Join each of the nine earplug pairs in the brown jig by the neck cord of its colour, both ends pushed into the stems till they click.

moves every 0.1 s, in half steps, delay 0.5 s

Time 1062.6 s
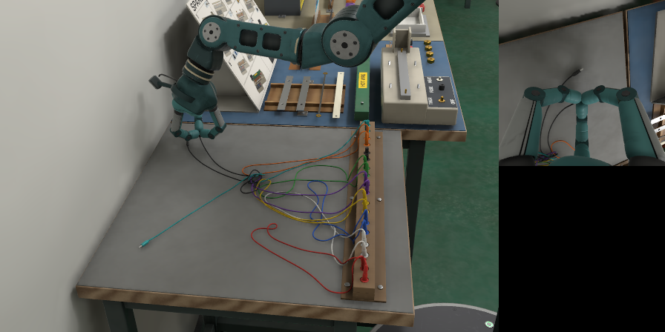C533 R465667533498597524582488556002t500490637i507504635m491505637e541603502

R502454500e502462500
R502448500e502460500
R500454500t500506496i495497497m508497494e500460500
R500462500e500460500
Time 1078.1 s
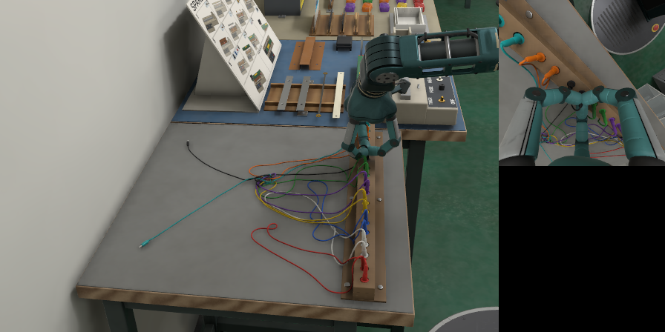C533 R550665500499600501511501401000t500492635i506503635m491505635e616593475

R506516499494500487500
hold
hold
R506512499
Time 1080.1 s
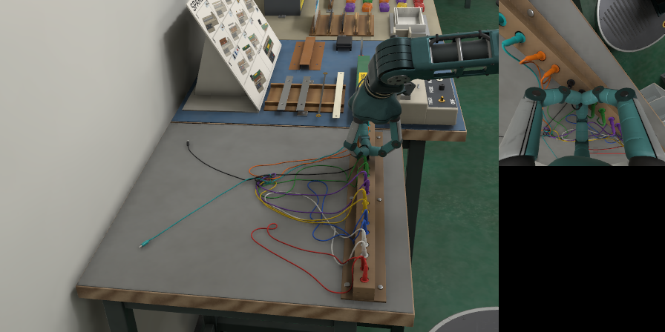C533 R550664500493600503511504401000t500492635i506503635m491505635e621593474

R502510500t500513491i485491486m517490486
R502514500t500514490i483490484m519489484
R504516499t500515489i483490483m520489483
R504518499
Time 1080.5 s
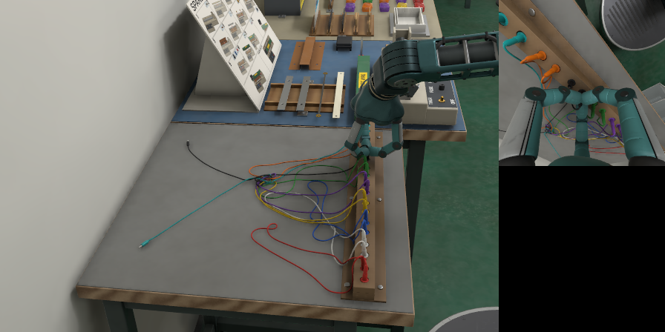C533 R550664500489599505511506401000t500492635i506503635m491505635e623593474

R504520499
R504518499
R506520499
R506522499
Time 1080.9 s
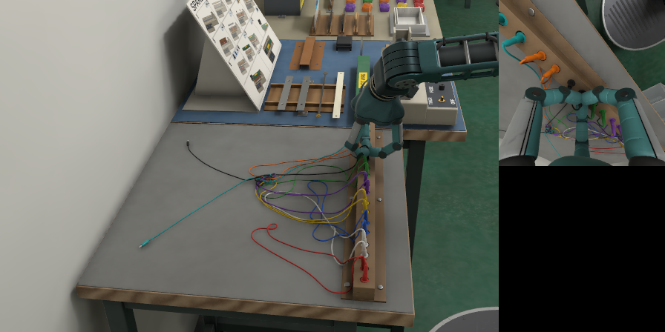C533 R550665500488599505511507401000t500492635i506503635m491505635e623593474

hold
hold
R504512499t500513491i485491485m518490485
R502506502t500505496i493496493m510494493
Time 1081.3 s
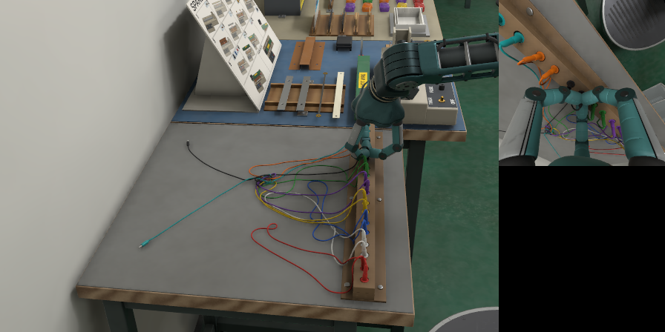C533 R551665500488599505511507401000t500492635i506503635m491505635e623593474

R502502502t500496501i503502500m500500499
R502500502500500498500t500493502i507504502m496502502
R500498500497500492500t500494502i508505502m495503503
R498494500494500489500t500495501
R496490501493500485500t500499500i502501500
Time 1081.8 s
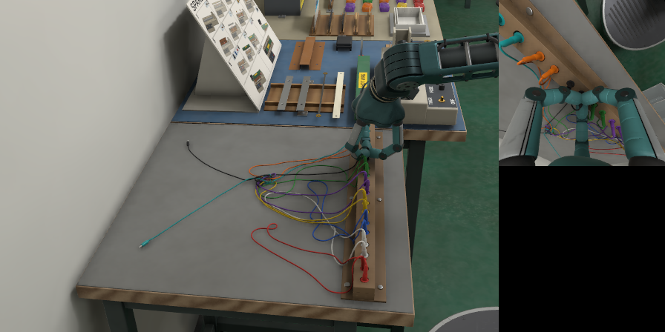C533 R551665500488599505511507401000t500492635i506503635m491505635e623593474

R494490501495500485500m500500499
R496494501496500490500m501500500
hold
hold
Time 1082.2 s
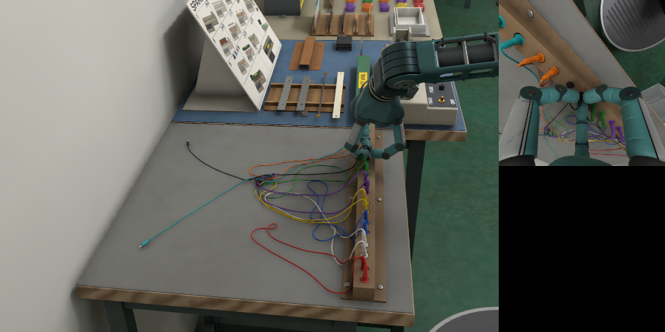C533 R551665500491599504511505401010t500486636i511506636m488507636e622593474

Rt500503500i498499500m503498500
Rt500505500i496498500m505497499
Ri496498500
Rt500505500i496498500m505497500
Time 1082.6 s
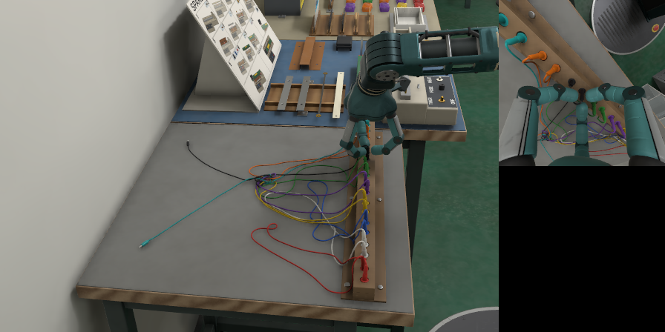C533 R550663500500600500512500401014t500485636i513508636m487508636e617593475

R500500500t500505500i496498500m504498500
Rt500501499i497498498m503498498
Rt500508494i489494491m511494491
Rt500513490i483490485m517490485
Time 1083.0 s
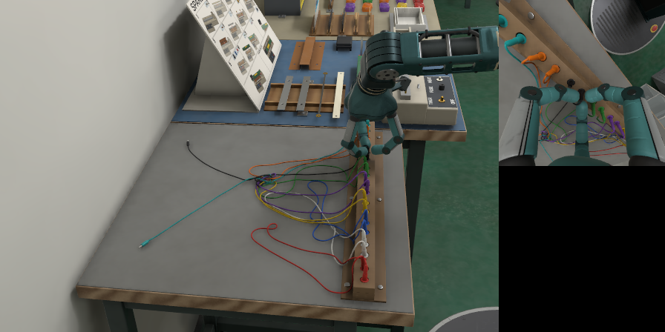C533 R551663500500600500512500401009t500488636i512507636m490506637e617593475

Rt500515489i481489483m519489483
R502504500t500514489
R502508500
R504510499
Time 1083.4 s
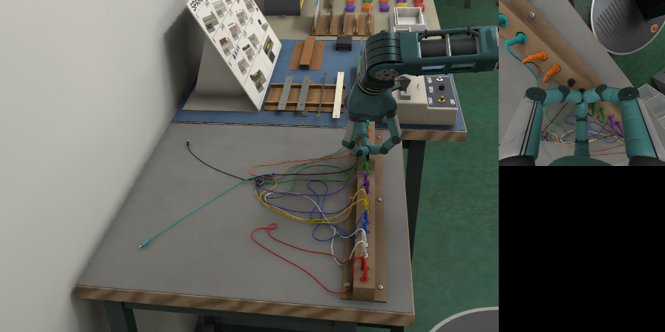C533 R550663500500600500512500401003t500491637i509505637m492504637e617593475

R504512499
R504514499
R506514499
hold
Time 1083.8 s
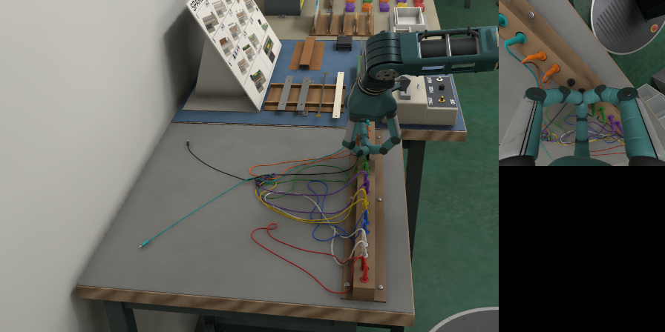C533 R550663500500600500512500401001t500492636i508505636m493504637e617593475

hold
R504510499t500512491i484491486m516491485
R504506501t500503495i493496493m506496492
R502504502t500492499i505503499m494503498
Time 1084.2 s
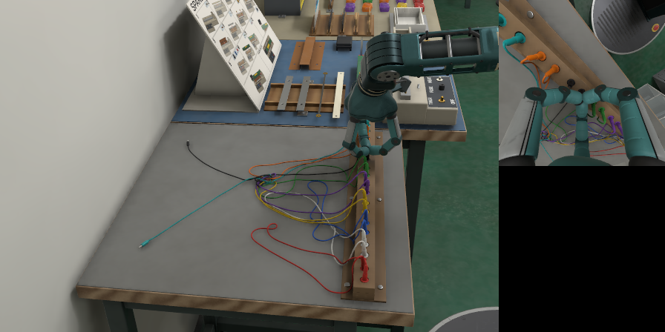C533 R550664500499600500512500401001t500492636i508505636m493504636e617592475

R502500502t500489501i509505501m490506501
Rt500488503i510506502m489506502
R500492500t500494501i506504502m493504502
R502474498t500499500m498501501
R501452494i499500500
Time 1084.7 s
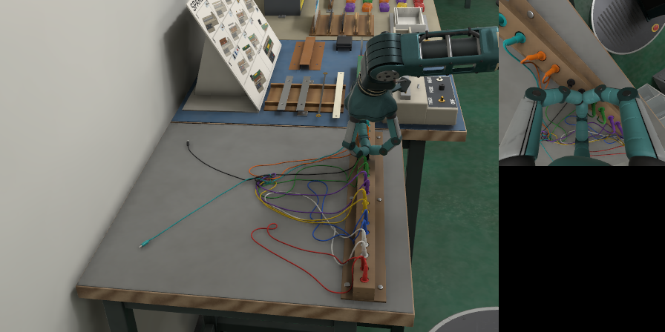C533 R550664500500600500512500401001t500492636i508505636m493504636e617593475

R492436477498498500500
R477428459496496503500t500504500i497498500m503498500
R446432446495494505500t500502499i498499499m502499499
R421438438495492505500t500506497i492496495m508495495
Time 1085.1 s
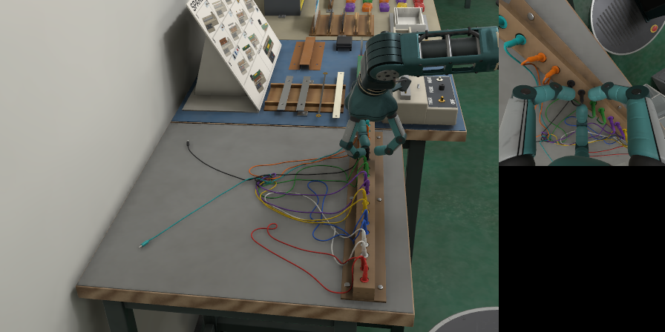C533 R551663500500600500511500401024t500479637i517510637m483510636e617593475

R408440436493490505500t500500499i499500500m501499500
R408440436492490503500t500504498i494497497m506496497
R410440436493492505500t500500502i501501502m499501502
R410440436493492505500t500502500i497498499m503498499
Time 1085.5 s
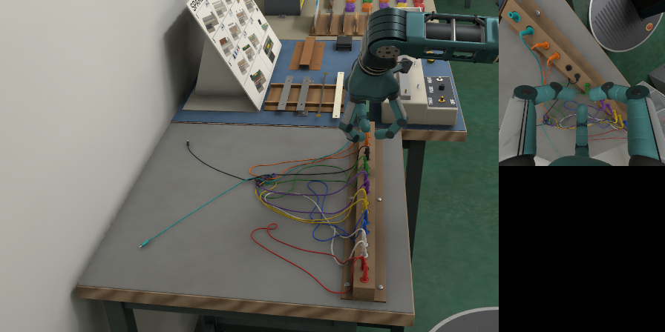C533 R549650495499600499513499401022t500481637i516510637m483510637e617593474

R412440436493492505500t500499502i502501502m497501502
R412440436493492507500
R410440436493492507500
R408440436493492507500
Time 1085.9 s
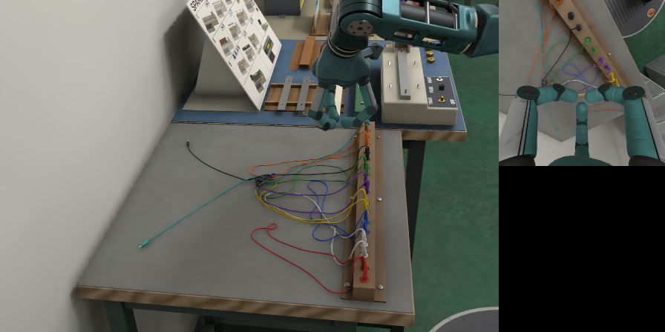C533 R530637482495600494520495402012t500485635i512507635m488507635e601589472

R410438436495492507500
R413440437495492507500
R417448439493492507500
R426462447495492507500
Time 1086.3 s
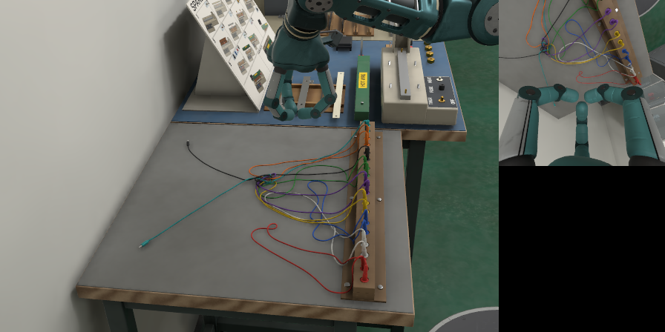C533 R511624467492599489526492404012t500485636i512507635m488507636e583581467

R454494465497494507500
R479520483
R493520497
R498506502
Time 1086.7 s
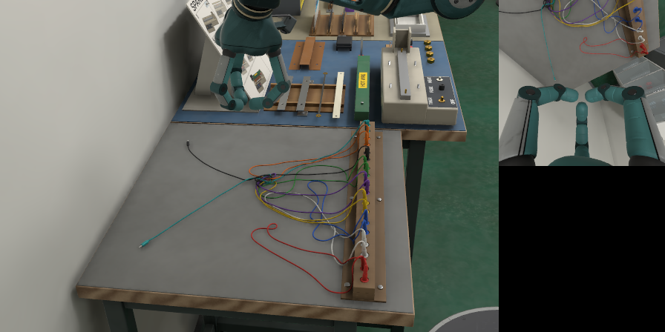C533 R493612455488598485531490406013t500485636i513507636m487508636e566567460

hold
hold
B501500500
B509500500
